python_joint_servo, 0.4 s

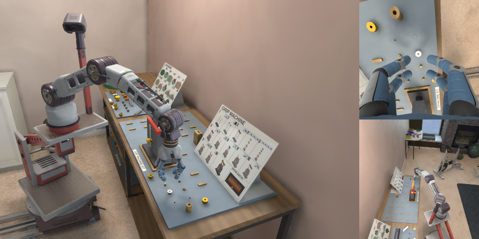R joints -9 58 58 0 65 131, 1002 121 116, -1 0 -100, -52 -85 0, 33, tips 18 -24 146, 18 25 147, -18 24 146, -18 -25 147. Torso joints 418. Base. Camera 1613 -484 798, -61 65 -44, 72 70 4
arm.servo_j([-0.165, 1.004, 1.010, 0.003, 1.136, 2.287])
arm.gripper.move(0.033)
arm.move_thumb(0.018, -0.024, 0.146)
arm.move_index(0.018, 0.025, 0.147)
arm.move_middle(-0.018, 0.024, 0.146)
arm.move_ring(-0.018, -0.025, 0.147)
torso.move(0.418)
base.move(0.000, 0.000, 0.000)

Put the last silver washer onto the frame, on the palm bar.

arm.servo_j([-0.151, 1.098, 0.945, -0.003, 1.099, 2.293])
arm.move_thumb(0.018, -0.025, 0.146)
arm.move_ring(-0.018, -0.025, 0.146)
